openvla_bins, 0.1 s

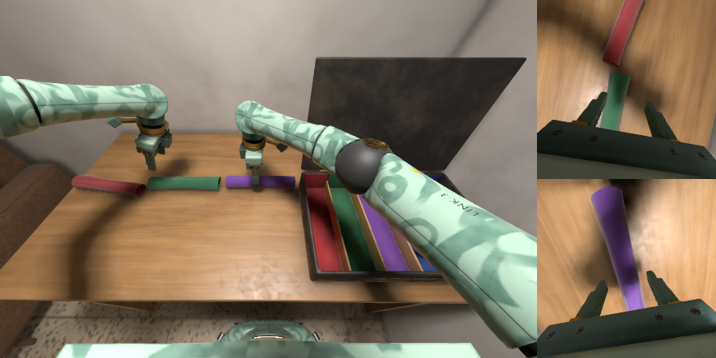R -40 -23 618, 0 64 77, -2 77 -64, 68. L -368 -67 591, -35 60 72, 1 -77 64, 66. Base. Head 0 50. Camera 530, 0 -64 -77

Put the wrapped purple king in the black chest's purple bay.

128 132 133 128 128 128 158 128 128 128 128 128 128 152 128 128 128 128 128
